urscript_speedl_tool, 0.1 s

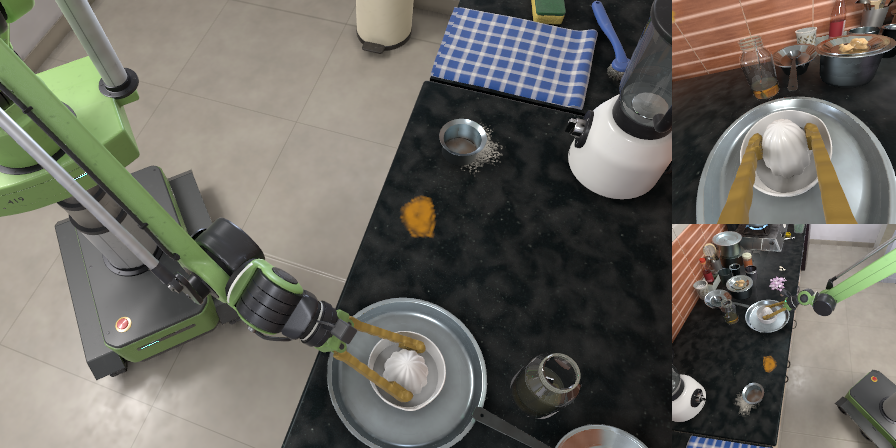R 65 883 222, 80 54 -27, -32 0 -95, 63. Camera 1768, -5 87 48, 100 6 0

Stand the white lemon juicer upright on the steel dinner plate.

speedl(in_tool([-0.024, 0.003, 0.013, 0.00, 0.00, 0.00]), a=5)
rq_move(111)
